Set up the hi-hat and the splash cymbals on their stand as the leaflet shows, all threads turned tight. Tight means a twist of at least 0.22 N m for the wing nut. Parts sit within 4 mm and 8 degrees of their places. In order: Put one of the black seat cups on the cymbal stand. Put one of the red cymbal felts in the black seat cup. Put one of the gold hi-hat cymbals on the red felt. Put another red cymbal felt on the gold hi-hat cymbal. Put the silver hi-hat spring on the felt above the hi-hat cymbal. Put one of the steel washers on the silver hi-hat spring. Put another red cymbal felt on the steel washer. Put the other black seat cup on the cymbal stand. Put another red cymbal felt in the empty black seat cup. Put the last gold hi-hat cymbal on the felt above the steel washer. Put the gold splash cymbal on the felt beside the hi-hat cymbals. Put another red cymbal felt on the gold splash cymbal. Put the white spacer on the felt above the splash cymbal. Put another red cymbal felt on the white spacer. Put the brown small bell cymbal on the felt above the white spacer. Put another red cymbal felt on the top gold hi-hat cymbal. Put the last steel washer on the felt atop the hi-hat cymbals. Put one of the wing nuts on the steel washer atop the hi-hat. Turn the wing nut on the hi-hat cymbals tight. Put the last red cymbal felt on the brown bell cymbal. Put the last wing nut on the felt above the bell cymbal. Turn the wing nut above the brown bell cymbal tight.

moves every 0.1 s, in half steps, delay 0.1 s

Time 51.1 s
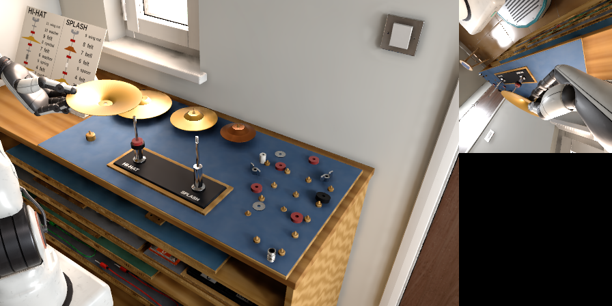C535 R397642514598486489514599497000t522556676i530574678m506575677r483571673l461573655e374586442

R583486439499502493500
R573496446499502496500
R554502458
R536502474500500497500
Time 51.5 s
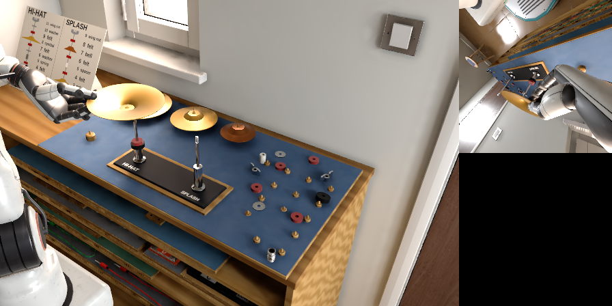C535 R414640502598482488518598495000t522556676i530574678m506575677r482571672l461573655e383576431

R519502485
R509500492
R504498496
hold
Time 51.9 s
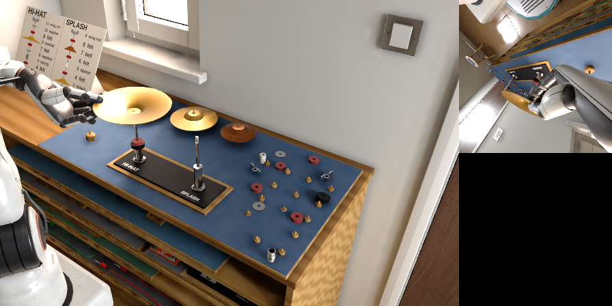C535 R417640500598481489518598495000t522556676i530574678m506575677r482571672l461573655e385574428

hold
hold
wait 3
R500504497
R499510496499500496500
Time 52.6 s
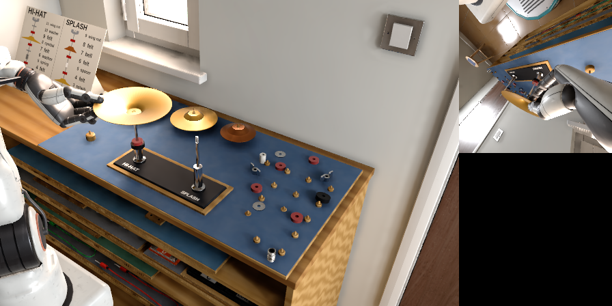C535 R417641500598482488518598495000t522556676i530574678m506575677r482571672l461573655e385574428

R500512497
R501512496i498484493r500498499
R501512496
R501510499
